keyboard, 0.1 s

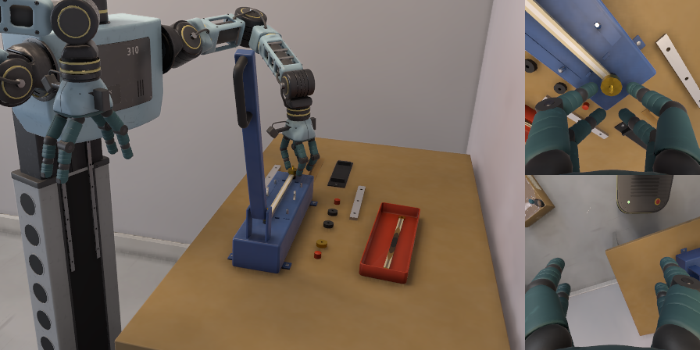R -269 336 855, 0 100 0, 57 0 82, 112, tips 19 -66 131, 19 66 131, -19 66 131, -19 -66 131. L 113 542 1378, 8 100 4, -51 0 86, 33, tips 20 24 131, 19 -25 131, -19 -16 129, -19 16 129. Base. Camera 640, 1 38 92, 100 -3 0

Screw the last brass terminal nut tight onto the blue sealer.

L> middle 0 -2 1
